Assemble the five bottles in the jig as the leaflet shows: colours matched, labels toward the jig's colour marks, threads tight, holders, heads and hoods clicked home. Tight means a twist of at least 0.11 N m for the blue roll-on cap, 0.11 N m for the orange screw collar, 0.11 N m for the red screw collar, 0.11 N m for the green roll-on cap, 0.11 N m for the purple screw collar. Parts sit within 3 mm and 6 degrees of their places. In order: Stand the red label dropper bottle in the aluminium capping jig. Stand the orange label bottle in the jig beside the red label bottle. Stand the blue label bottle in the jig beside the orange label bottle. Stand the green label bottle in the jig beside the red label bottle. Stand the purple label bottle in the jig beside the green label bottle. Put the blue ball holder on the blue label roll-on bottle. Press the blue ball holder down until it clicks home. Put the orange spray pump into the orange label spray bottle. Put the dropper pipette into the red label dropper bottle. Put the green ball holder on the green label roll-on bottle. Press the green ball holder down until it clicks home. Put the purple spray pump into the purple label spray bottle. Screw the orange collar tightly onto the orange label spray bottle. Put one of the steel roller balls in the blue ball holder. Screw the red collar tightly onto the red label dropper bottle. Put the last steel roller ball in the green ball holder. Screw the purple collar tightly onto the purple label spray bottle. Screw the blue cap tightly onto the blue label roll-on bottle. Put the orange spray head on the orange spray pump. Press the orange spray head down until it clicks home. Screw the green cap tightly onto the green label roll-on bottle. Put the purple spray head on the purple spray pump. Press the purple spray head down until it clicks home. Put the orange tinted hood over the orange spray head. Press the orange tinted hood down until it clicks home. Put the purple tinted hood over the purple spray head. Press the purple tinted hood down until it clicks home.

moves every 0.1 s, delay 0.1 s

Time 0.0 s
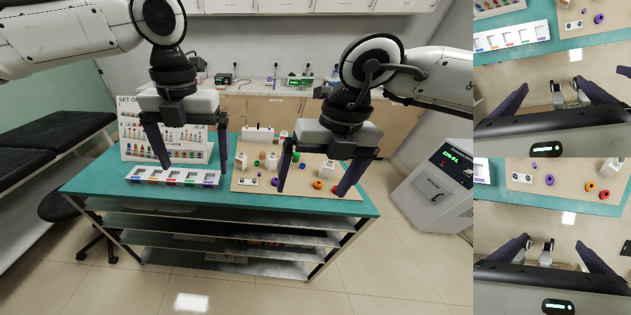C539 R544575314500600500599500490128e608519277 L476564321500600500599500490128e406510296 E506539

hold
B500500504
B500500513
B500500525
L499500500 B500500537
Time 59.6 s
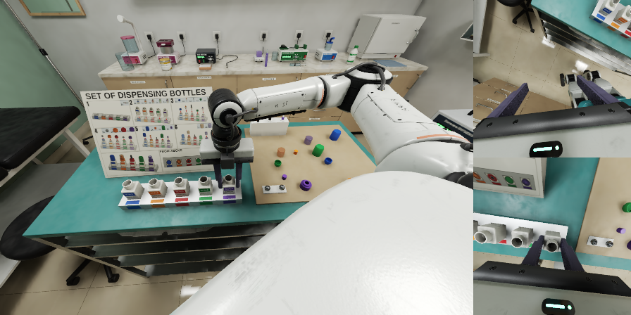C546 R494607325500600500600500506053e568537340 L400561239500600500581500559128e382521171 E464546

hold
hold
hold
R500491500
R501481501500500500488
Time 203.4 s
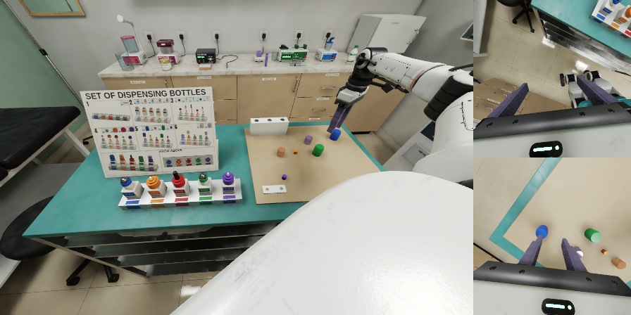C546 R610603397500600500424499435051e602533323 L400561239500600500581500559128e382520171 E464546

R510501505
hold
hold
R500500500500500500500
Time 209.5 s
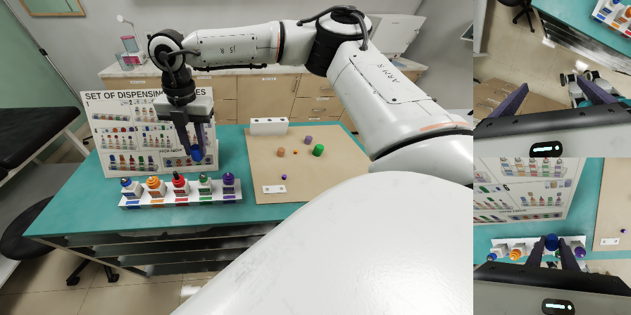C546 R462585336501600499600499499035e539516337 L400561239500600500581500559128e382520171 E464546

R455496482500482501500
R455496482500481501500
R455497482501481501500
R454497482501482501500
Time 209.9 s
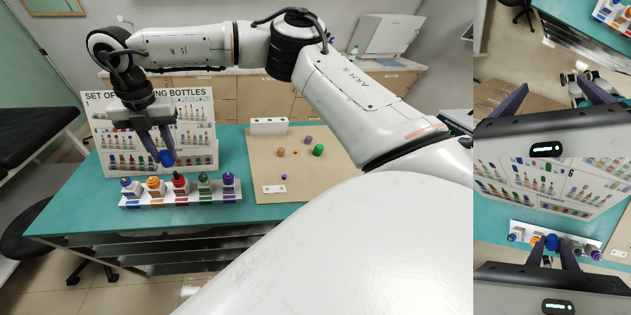C546 R444584329500600499597500524035e519517331 L400561239500600500581500559128e382520171 E464546

R455497482500482500500
R456497482500482500500
R458498484501483501500
R468498488501487501500
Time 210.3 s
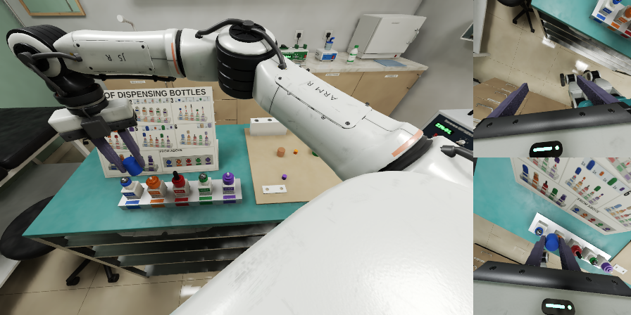C546 R423583320501600499586499552035e499520318 L400561239500600500581500559128e382520171 E464546

R480498493500492501500
R491499497500496501500
R497500500
hold
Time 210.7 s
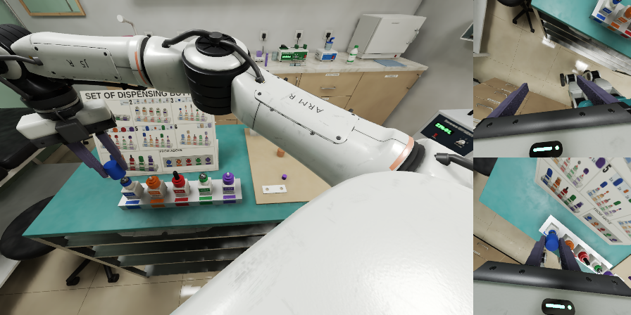C546 R419582319500600499583500556035e493521312 L400561239500600500581500559128e382520171 E464546

hold
hold
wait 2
R500506501501500500500
R499512502
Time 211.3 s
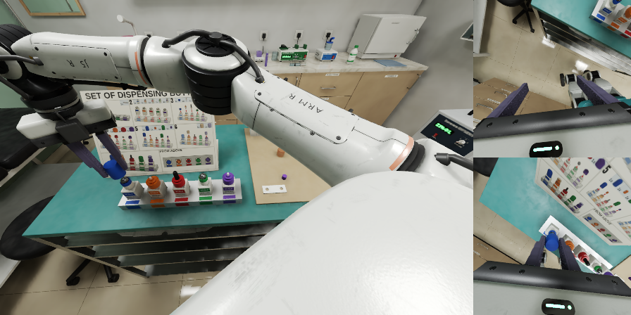C546 R419584319500600500583500556035e494521313 L400561239500600500581500559128e382520171 E464546

R499519502
R500522501
R500520500
R500515500500500501500
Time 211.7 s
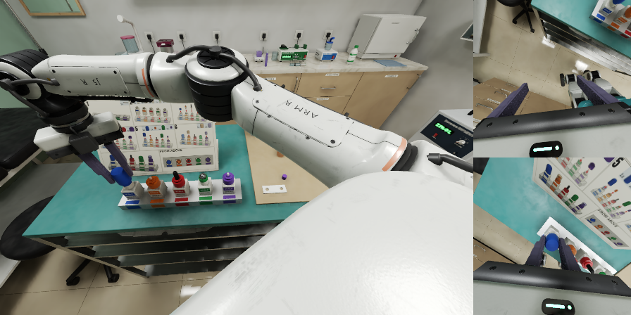C546 R419593320500600500583500556035e494525314 L400561239500600500581500559128e382520171 E464546

R500511499
R500509500
R500505500
hold
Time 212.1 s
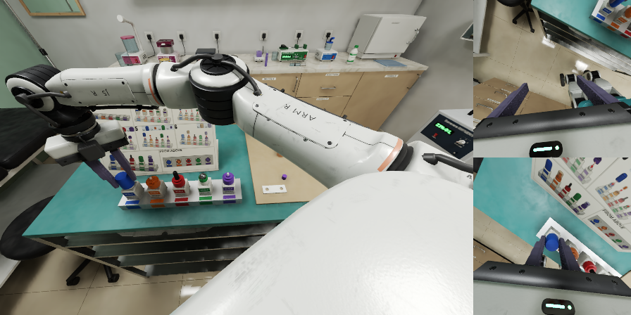C546 R419595320499600500583500556035e494527315 L399561239500600500581500559128e382520171 E464546

hold
R500502500500514500500
R500502500500529500500
R500502500500540500500
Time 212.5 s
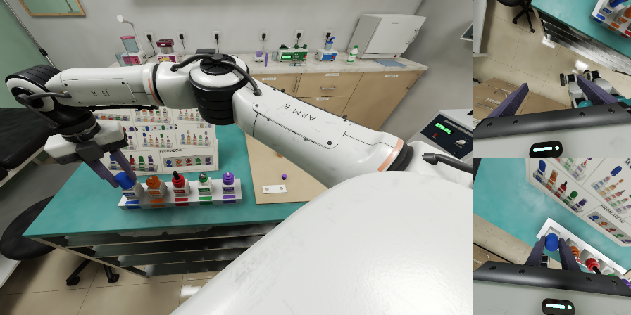C546 R419595320500600500595500530035e494527315 L400561239500600500581500559128e382520171 E464546

R500502500500547500500
R500502500500549500500e499495498
R500502500500550500500
R499502500500551501500
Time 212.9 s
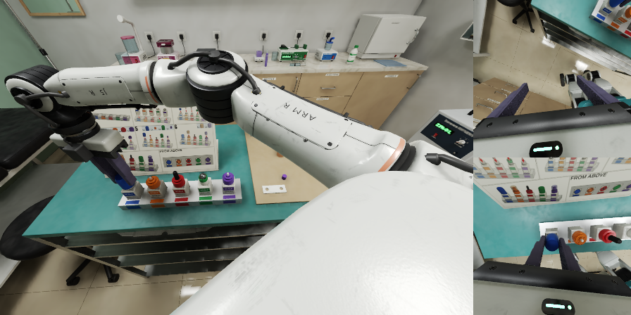C546 R419595320500600500594500467035e494525314 L400561239500600500581500559128e382520171 E464546

R499502500500550501500
R499502500500550501500
R499502500500551501500
R499502500500551501500
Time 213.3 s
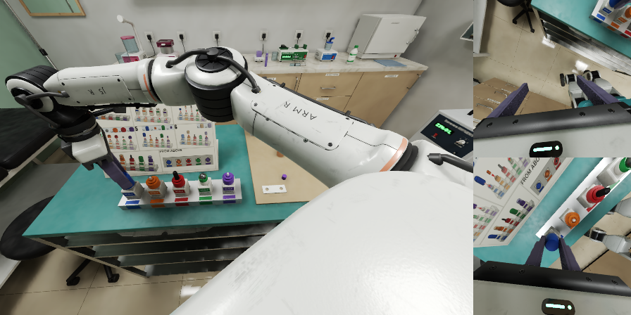C546 R419596320500600500545500411035e494524314 L399561239500600500581500559128e382520171 E464546

R499502501500550501500
R499501501500550501500
R499501501501550500500
R499501501501550500500
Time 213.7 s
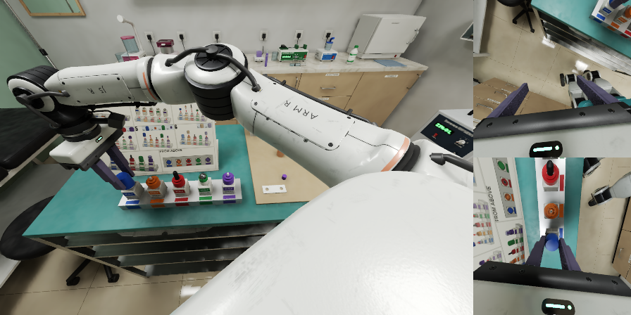C546 R419596319501600500462500407035e493524313 L400561239500600500581500559128e382520171 E464546

R499501501501550501500
R499501501501550501500
R499501501500550501500
R499501501501550500500e500494497
